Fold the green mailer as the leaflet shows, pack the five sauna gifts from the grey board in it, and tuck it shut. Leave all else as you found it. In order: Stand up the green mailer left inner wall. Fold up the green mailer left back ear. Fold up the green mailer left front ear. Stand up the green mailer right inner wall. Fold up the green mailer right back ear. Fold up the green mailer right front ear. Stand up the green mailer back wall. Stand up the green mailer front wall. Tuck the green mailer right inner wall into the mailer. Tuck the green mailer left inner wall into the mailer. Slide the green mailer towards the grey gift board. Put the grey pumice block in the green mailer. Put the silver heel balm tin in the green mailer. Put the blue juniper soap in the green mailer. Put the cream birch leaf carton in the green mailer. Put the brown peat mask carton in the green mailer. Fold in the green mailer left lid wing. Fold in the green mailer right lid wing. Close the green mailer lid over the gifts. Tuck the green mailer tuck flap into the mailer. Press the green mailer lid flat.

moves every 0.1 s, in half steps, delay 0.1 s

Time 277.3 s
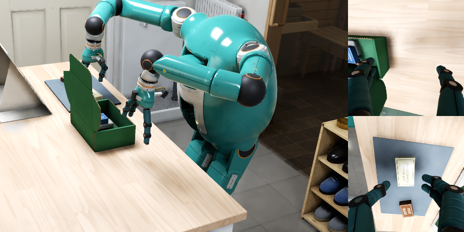C527 R429707725494599508422500438067t500457646i512541647m488542647e446646793 L482694610483598510546517413126t500575645i512426647m488426646e561645579

R499500498
R501516497
R504542499
R506560498
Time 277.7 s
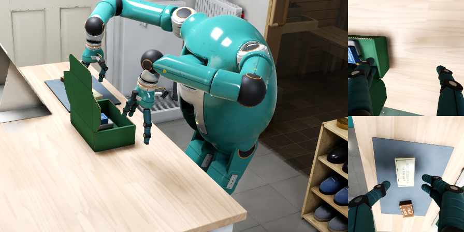C527 R429707725494599508421500438067t500457646i512541647m488542647e446647793 L482694610483598510546517413126t500575645i512426647m488426646e561645579

R504562499
R502548499
R500522500
hold
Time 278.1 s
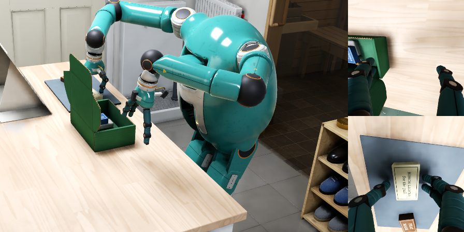C527 R430721724494599509421501438067t500457646i512541647m488542647e445653792 L482694610483598510546517413126t500575645i512426647m488426646e561645579

hold
R500500500
Rt500505500i500495500m500495500
hold
Rt500505500i500495500
Rt500505500i500495500m500495500
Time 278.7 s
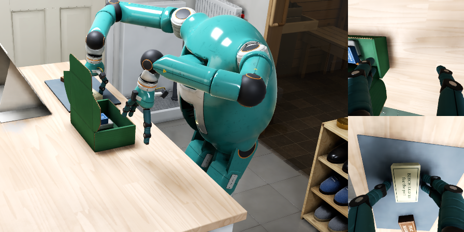C527 R430721724494599509421500438061t500460646i512539647m488539647e445653792 L482694610483598510546517413126t500575645i512426647m488426646e561645579

Rt500505500i500495500m500495500
Rt500505500i500495500m500495500
Rt500505500i500495500m500495500
Rt500502500i500499500m500494500
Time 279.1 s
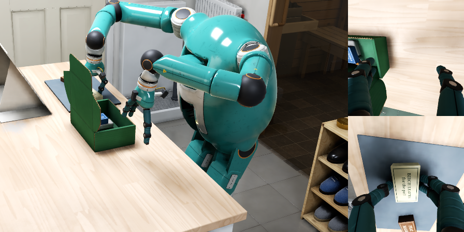C527 R430721724494599509421500438052t500465646i512534647m488534647e445653792 L482694610483598510546517413126t500575645i512426647m488426646e561645579

Ri500499500m500499500
Rt500506499i500495499m500496499
Rt500512497i500491498m500492498
Rt500515496i500489497m500490497
Ri500490498m500490498
Rt500514497i500489498m500489498
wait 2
R500480500
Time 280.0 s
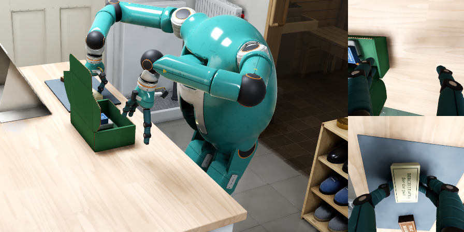C527 R430721724494599509421500438047t500468645i512532646m488531647e445653792 L482694610483598510546517413126t500575645i512426647m488426646e561645579

R499444498500498500500
R501424485500492500500
R501430463500482500500
R502450442500472500500e482482451
